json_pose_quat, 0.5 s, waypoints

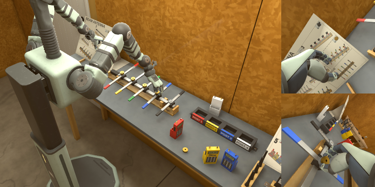R 494 -258 90, 1 1 -100, -8 -100 -1, 19, tips 13 22 104, 21 53 105, 5 56 105, -8 35 49. L 515 280 166, -1 0 -100, -100 -1 1, 37, tips 13 -14 104, 20 -64 106, 5 -64 105, -9 -34 56. Base. Camera -380 -960 1031, 55 53 -65, 68 -73 -2
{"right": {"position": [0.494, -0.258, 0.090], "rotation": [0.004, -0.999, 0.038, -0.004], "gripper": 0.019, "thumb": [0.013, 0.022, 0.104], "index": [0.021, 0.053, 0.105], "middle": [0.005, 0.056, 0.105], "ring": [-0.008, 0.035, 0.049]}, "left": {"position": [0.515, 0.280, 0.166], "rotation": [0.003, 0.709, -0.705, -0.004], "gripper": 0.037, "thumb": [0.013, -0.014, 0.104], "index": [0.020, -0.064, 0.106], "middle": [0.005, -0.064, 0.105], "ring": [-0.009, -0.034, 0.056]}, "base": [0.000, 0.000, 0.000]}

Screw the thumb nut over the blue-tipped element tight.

{"right": {"position": [0.493, -0.256, 0.090], "rotation": [0.003, -0.863, 0.505, 0.003], "gripper": 0.004, "thumb": [0.013, 0.026, 0.104], "index": [0.020, 0.051, 0.105], "middle": [0.005, 0.053, 0.105], "ring": [-0.008, 0.036, 0.048]}, "left": {"position": [0.515, 0.279, 0.166], "gripper": 0.036, "thumb": [0.013, -0.015, 0.105], "middle": [0.005, -0.064, 0.106]}}
